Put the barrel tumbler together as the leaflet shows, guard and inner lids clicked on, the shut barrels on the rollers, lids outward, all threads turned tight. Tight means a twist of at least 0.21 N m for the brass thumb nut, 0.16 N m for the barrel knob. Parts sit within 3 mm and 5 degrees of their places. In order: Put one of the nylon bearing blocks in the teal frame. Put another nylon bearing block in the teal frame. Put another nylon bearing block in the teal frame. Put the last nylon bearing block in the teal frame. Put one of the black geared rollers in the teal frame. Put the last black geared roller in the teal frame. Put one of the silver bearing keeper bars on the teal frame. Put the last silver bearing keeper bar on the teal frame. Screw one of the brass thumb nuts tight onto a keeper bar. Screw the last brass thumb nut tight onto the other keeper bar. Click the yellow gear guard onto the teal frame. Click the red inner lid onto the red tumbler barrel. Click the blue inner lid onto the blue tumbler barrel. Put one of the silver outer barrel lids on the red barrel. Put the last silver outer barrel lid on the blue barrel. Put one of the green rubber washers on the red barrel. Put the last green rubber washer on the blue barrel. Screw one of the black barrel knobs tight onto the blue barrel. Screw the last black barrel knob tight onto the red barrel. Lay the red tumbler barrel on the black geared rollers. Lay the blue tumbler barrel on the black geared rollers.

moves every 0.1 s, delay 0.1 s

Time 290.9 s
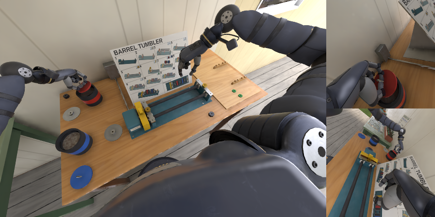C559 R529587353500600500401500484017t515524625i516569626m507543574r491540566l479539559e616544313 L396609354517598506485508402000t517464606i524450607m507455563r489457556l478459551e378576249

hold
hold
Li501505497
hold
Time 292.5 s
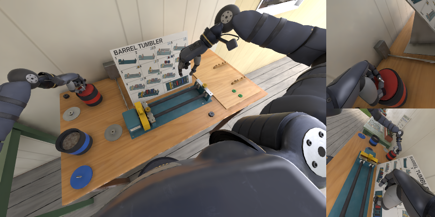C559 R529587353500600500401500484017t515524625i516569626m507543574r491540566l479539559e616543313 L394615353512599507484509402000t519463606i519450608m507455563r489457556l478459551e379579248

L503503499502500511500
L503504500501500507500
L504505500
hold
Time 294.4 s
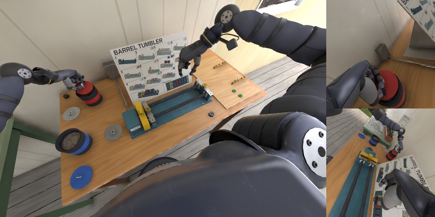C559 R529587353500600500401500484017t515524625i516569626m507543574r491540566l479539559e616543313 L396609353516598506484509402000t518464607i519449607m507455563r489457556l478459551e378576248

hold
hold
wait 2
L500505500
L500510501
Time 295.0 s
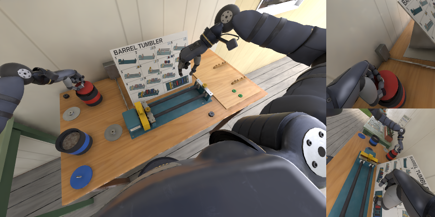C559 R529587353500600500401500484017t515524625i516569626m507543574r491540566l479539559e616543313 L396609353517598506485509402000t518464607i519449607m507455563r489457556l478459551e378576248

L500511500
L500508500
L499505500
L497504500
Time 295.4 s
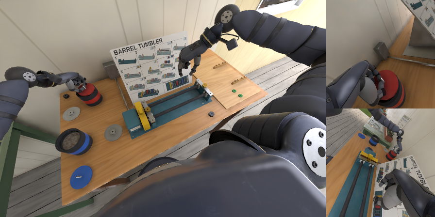C559 R529587353500600500401500484017t515524625i516569626m507543574r491540566l479539559e616543313 L396613353517598506485509402000t518464607i519449607m507455563r489457556l478459551e378578248

L496503501
L497502501500500501500t500494497i501504498
L499502500501500505500
L501503499501500510500
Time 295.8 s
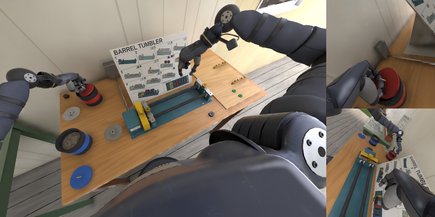C559 R529587353500600500401500484017t515524625i516569626m507543574r491540566l479539559e616543313 L394614353516598506485509402000t519462606i520451606m507455563r489457556l478459551e379578248

L502504499502500512500
L503504500502500512500i500505498
L503504499501500507500
L504505499
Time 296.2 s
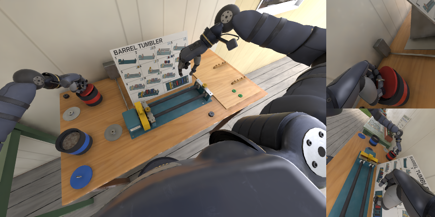C559 R529587353500600500401500484017t515524625i516569626m507543574r491540566l479539559e616543314 L394615354500600509483509402000t518461605i520451606m507455563r489457556l478459551e378578247

Li501505497
hold
R501500500
L504505499
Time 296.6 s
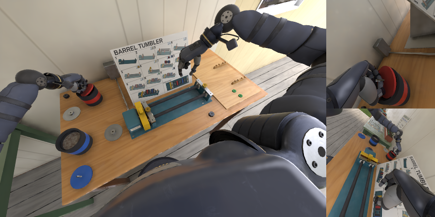C559 R529587353500600500401500484017t515524625i516569626m507543574r491540566l479539559e616543314 L394616354498599510483510402000t518461605i520451606m507455563r489457556l478459551e378578247

Lt501496498i501504498
L503501500t500499500i500501500m500500501
L503497500t500501500i500499500r500500501
L503497499t500503500i499497501
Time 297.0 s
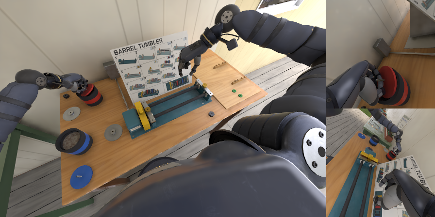C559 R529587353500600500401500484017t515524625i516569626m507543574r491540566l479539559e616544313 L395615353499600509483509402000t518461606i520451607m507455563r489457556l478459551e378578247

L502498499500500501500t500504500i499495500
Lt500505500i499495500
R499500500 Lt500509502i498487500m500500503r500502503l500501501
Lt500507502i499490501m500501507r500501504l501502505
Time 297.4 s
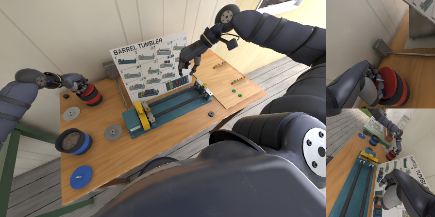C559 R529587353500600500401500484017t515524625i516569626m507543574r491540566l479539559e616544313 L395615353498600509483509402001t518466606i519445607m507455564r490457557l478459551e378578247

Lt500502500i499493501m500500506r500502506l501501504
Lm499500506r500500504
Lm499500504l501501503
L500500500500500499500m500500502r500500502
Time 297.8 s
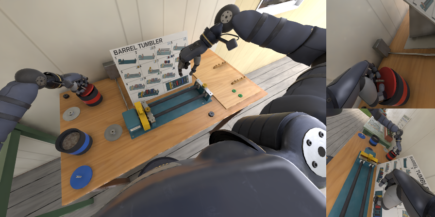C559 R529587353500600500401500484017t515524625i516569626m507543574r491540566l479539559e616543313 L395615353498600509483509402008t518470606i518436608m506456572r490459563l478460555e378578247

L501500499499500493500m500500502l501501503
L501499498498501487500l500500502
L502499498497501485500r500501501
L502499498497501485500
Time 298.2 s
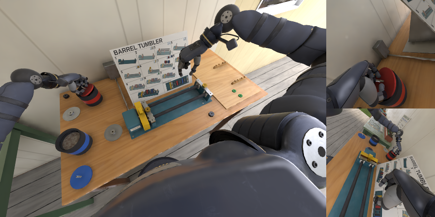C559 R529587353500600500401500484017t515524625i516569626m507543574r491540566l479539559e616543314 L396614353511599507483509402008t518469606i518436608m506456574r490459565l479461559e378578247

R501500500 L503500499498501487500r500501501
L502500499499501491500
L501500499499500495500
hold
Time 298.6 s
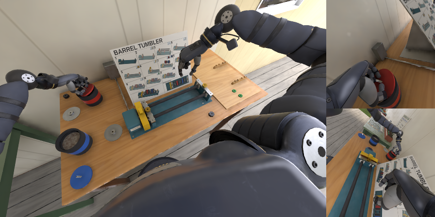C559 R529587353500600500401500484017t515524625i516569626m507543574r491540566l479539559e616544313 L397614352527596504484509402008t518469606i518436608m506456574r490460566l479461559e379580248

L501500500500500499500
hold
hold
hold
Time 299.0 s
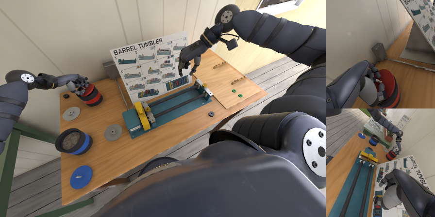C559 R529587353500600500401500484017t515524625i516569626m507543574r491540566l479539559e616544313 L398614352529596504484509402008t518469606i518436608m506456574r490460566l479461559e379580248

L500501500t500496500i501505500
hold
L500501500t500496500i501505500
Li500505500
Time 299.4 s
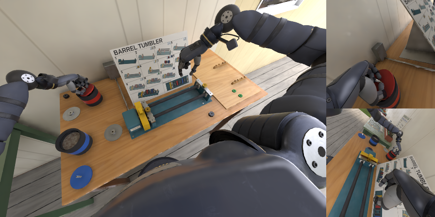C559 R529587353500600500401500484017t515524625i516569626m507543574r491540566l479539559e616544313 L398614352529596504484509402003t518466606i519440608m506456574r490460566l479461559e379580248

Li500505500
Lt500498500i500505500
Lt500498500i501505500
Lt500497501
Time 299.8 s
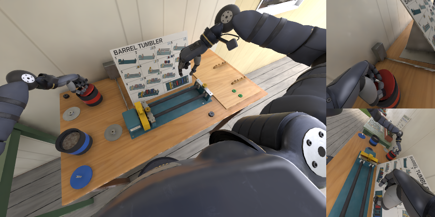C559 R529587353500600500401500484017t515524625i516569626m507543574r491540566l479539559e616544313 L398615352529596504484509402000t518464606i519446608m506456574r490460566l479461559e379580248

Lt500501500i500501500
L499499500498500502500t500499498i500502498m500500499
L499497500497500505500t500496497i500504497m500500497r500500497l500499498
L499496501496500506500t500495497i501506496l501500497
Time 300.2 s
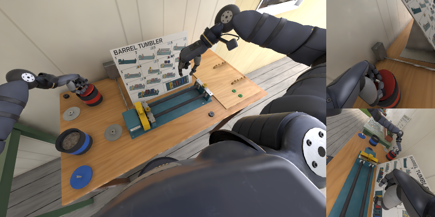C559 R529587353500600500401500484017t515524625i516569626m507543574r491540566l479539559e616544313 L397614352526596502484506402000t518464606i519447608m506456574r490460566l479461559e379580249

L498497500496500506500m500500497r500500497l501499497
L498498500498500504500t501494498i501506497m500500497r500500497l501499498
R499499500 L499499500499500502500m500500497l501499498
L500499501t501496499i501504498m500500497r500500497l500500498
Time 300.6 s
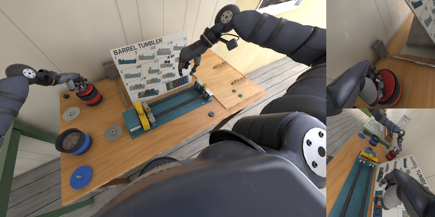C559 R529587353500600500401500484017t515524625i516569626m507543574r491540566l479539559e616544313 L396614352519598498484501401000t517464606i519447608m506456570r490460562l479460556e379577251

R500500500 Lt501495498i501505497m500500497l500500498
Lt500494497i501506496m500500497r500499497l500500498
R501500499 L499501500502500497500m500500497l500499498
L498502500503500494500m500500497r500499498l500499498
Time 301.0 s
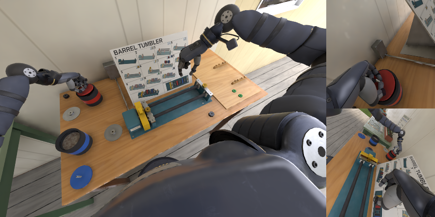C559 R529587353500600500401500484017t515524625i516569626m507543574r491540566l479539559e616543313 L397613352520598498483501401000t517463606i519447608m506456566r490459558l479460553e380577251

L497502500t501494497r500499498
L496502501
L497502501501500505500
R499500501 L498504500502500510500m500499499r500498499l500499499e496495495
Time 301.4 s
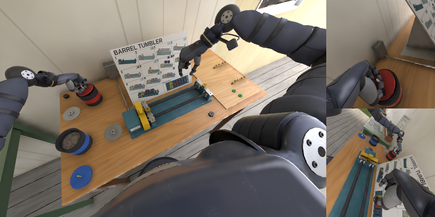C559 R529587353500600500401500484017t515524625i516569626m507543574r491540566l479539559e616544314 L396614353523597500484504401000t518463606i519447608m506456563r490458556l478459551e380578251

L500505499503499512500
L500505499502499512500
L501505499501500508500
L500504500
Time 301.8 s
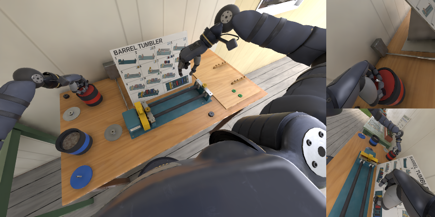C559 R529587353500600500401500484017t515524625i516569626m507543574r491540566l479539559e616543314 L396616353507600504483505402000t518464606i519447608m506455563r490457556l478458550e378577249

L500504500
L500503500
R500500500
hold
L501503500499500500500
L501506501497500503500
L501508501496500506500
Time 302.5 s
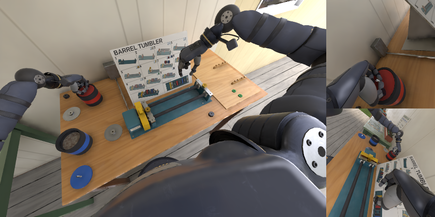C559 R529587353500600500401500484017t515524625i516569626m507543574r491540566l479539559e616544314 L396617353506600504483505402000t518464606i519447608m506455562r490457556l478458550e378577249

L501510501
L501513500
L500514500
L500515500i501504499
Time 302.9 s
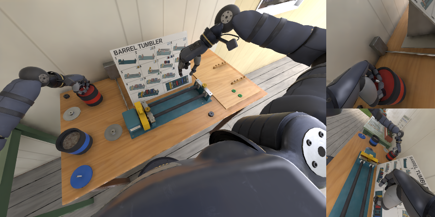C559 R529587353500600501401500484017t515524625i516569626m507543574r491540566l479539559e615544314 L396617353500600502483502401000t518465606i519448607m506455562r490457556l478458550e379577251

L500516500i501505498
hold
L501512500
L501508500
L501504500
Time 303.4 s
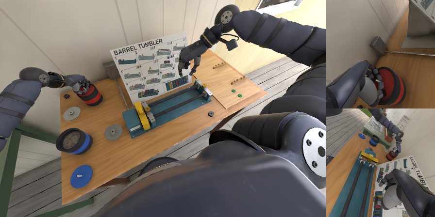C558 R529587353500600501401500484017t515524625i516569626m507543574r491540566l479539559e615544314 L396617354500600502483502401000t518465605i519448606m506455562r490457556l478458550e379577251

L501501500
L501499500
L500498500
L500498500
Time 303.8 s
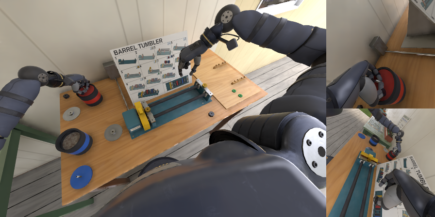C559 R529587353500600500401500484017t515524625i516569626m507543574r491540566l479539559e616544313 L396617353500600501483501401000t518464606i519448607m506455562r490457556l478458550e379577250

L500498500
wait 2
Lt500497498i500503498
Lt500500499i500501500
L500500500t500502500i500498500
L500500500t500503500i500497500
Lt500504502i500495500
Lt500507501i499490500m500501503r500501502l500501501
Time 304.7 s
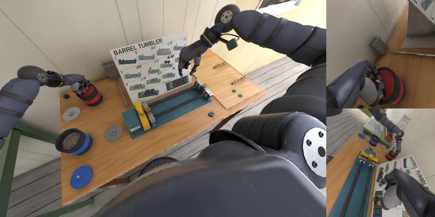C559 R529587353500600500401500484017t515524625i516569626m507543574r491540566l479539559e616544313 L396617352500600501483501401001t518466606i519446608m506455562r490457556l478458550e379576250

Lt500504500m500501506r500504504l501502505
Lt500500499r500501505l500502504
R499500500 Lm500500506r500501503l501502506
Lm500500506r499499505
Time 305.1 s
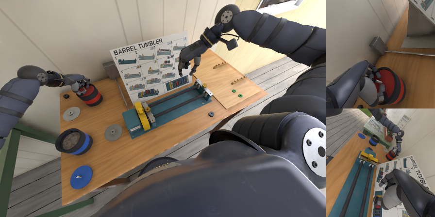C559 R529587353500600500401500484017t515524625i516569626m507543574r491540566l479539559e616544313 L396617352500600500483501401010t518471607i518436608m506456568r490460559l478460554e379576250

R500500500 Ll501500504
L500501501m500500503l500500502
Lr500500502
L500501500
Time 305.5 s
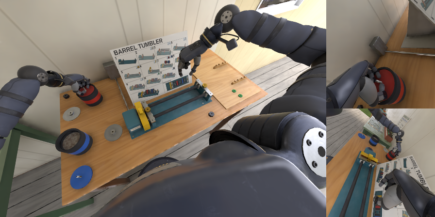C559 R529587353500600500401500484017t515524625i516569626m507543574r491540566l479539559e616544314 L396617353500600500483500401008t518470607i518436608m506456574r490459564l479461559e379576250

L500495499
L500484499i499500500r500501501
L501476494500503501500
L504474484500508501500
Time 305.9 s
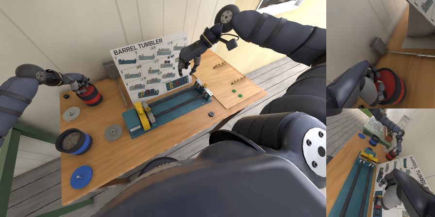C559 R529587353500600500401500484017t515524625i516569626m507543574r491540566l479539559e616543313 L396614352500600500483500401008t518469607i518436608m506456574r490459565l478461559e379575251

L506478471500514500500
L507487458499520499500
L508494451499524499500
L509497450500526500500e488495464
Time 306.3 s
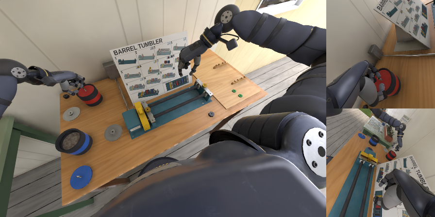C559 R529587353500600500401500484017t515524625i516569626m507543574r491540566l479539559e616543313 L398605341500600500464500407008t518469607i518436608m506456574r490460566l478461559e374572242

L510499450499526500500
R501500500 L510500449499525499500
L510502449499525499500
L510503449499526499500
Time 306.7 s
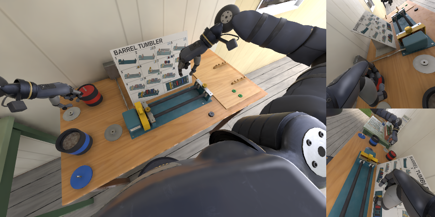C559 R529587353500600500401500484017t515524625i516569626m507543574r491540566l479539559e616544313 L402604319499600501432500427008t518469607i518436608m506456574r490460566l478461559e370571227

L510504450499526499500
L509505450499525500500
L509506450499525500500
L510508450499525499500
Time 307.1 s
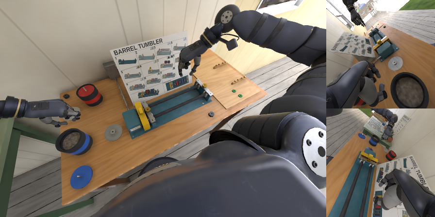C559 R529587353500600500401500484017t515524625i516569626m507543574r491540566l479539559e616544313 L407605297499600501409500458008t518469607i518436608m506456574r490460566l478461559e368569213

L510510450499525499500
L509512450499525499500
L509514451499524500500
L509517453499524500500
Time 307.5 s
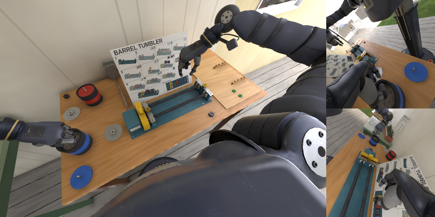C559 R529587353500600500401500484017t515524625i516569626m507543574r491540566l479539559e616544313 L411609275500600501400500494008t518469607i518436608m506456574r490460566l478461559e369564201

L509522456499522499500
L508529461499519499500
L505529471499514500500
L503521485500508500500
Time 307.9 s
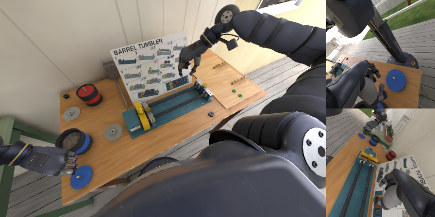C559 R529587353500600500401500484017t515524625i516569626m507543574r491540566l479539559e616544313 L414619256500600500404500527008t518469607i518436608m506456574r490460566l478461559e370560192

L501512494500503500500
hold
L500502500
hold
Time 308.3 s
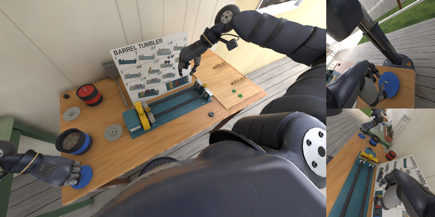C559 R529587353500600500401500484017t515524625i516569626m507543574r491540566l479539559e616544313 L415625251500600500406500534008t518469607i518436608m506456574r490460566l478461559e371560191

hold
hold
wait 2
L502508500
L503516500
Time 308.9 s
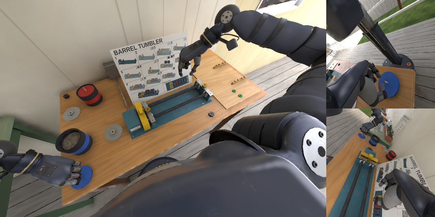C559 R529587353500600500401500484017t515524625i516569626m507543574r491540566l479539559e616544313 L415626252500600500406500534008t518469607i518436608m506456574r490460566l478461559e371560191

L503518499
L502517499500501500500
L501515500
L500511500e499501503
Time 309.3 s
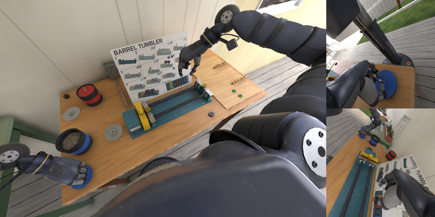C559 R529587353500600500401500484017t515524625i516569626m507543574r491540566l479539559e616544313 L416634251500600500406500534008t518469607i518436608m506456574r490460566l478461559e371564192

L500507500
L500503500
hold
hold
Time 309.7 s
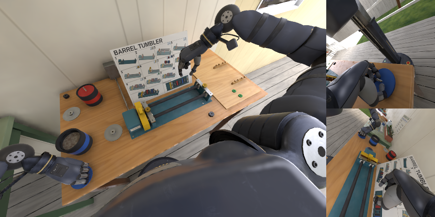C559 R529587353500600500401500484017t515524625i516569626m507543574r491540566l479539559e616544313 L416636251500600500406500534008t518469607i518436608m506456574r490460566l478461559e370564193

L499500500
L497500500
hold
hold
Li500501500
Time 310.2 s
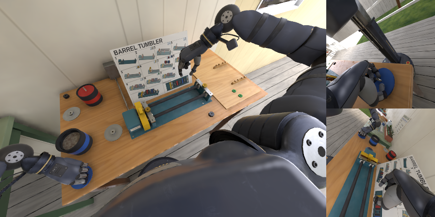C559 R529587353500600500401500484017t515524625i516569626m507543574r491540566l479539559e616544313 L416636252500600500406500534008t518469607i518436608m506456574r490460566l478461559e371564193

hold
Lt499496500i500504500
Li501505500
Lt500496500i501505500
Li500505500
Lt500498500i500505500
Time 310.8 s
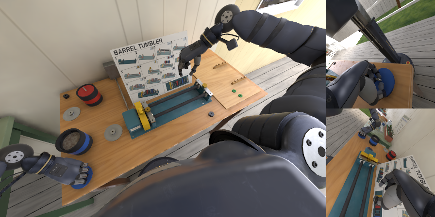C559 R529587353500600500401500484017t515524625i516569626m507543574r491540566l479539559e616544313 L416636251500600500406500534001t517465607i519441608m506456574r490460566l478461559e371564193

Li500499500
Lt500498500i500498500
Lt500497500
Lt500497500
Lt500496500
Lt500498500
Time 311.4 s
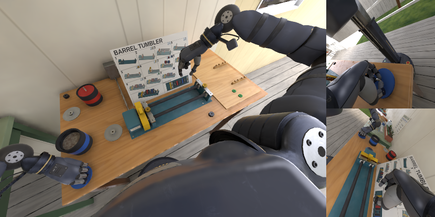C559 R529587353500600500401500484017t515524625i516569626m507543574r491540566l479539559e616544313 L416636252500600500406500534000t518461607i519442608m506456574r490460566l478461559e371564193

Lt500499498i500503499
Lt501497497i501505498m500500497r500500497l501499498
Lt501495496i501506497
L500500500m500500497r500500497l501499497
Lm500500497r500500497
Lt500495498i501505498m500500497l500500498
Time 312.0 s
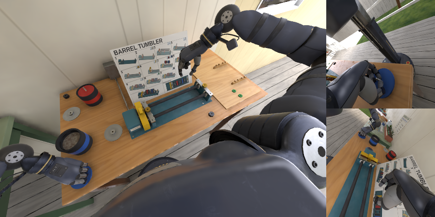C559 R529587353500600500401500484017t515524625i516569626m507543574r491540566l479539559e616544313 L416636252500600500406500534000t518460605i519444607m506456571r490460563l479460556e370564193

Lm500500497r500500497l500500498
Lm500500497l500500498
L500498500m500500497r500499497l500499498
L500490500
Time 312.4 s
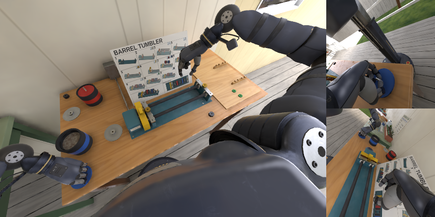C559 R529587353500600500401500484017t515524625i516569626m507543574r491540566l479539559e616544313 L416636252500600500406500534000t518460606i519444607m507456567r490460560l478460554e370564193

L500480500m500500497r500499498l500499498
L499469502500499500500
L498461505499497500500t501495497i501505497m500499498r500499498l500499498
L496459512498494500500
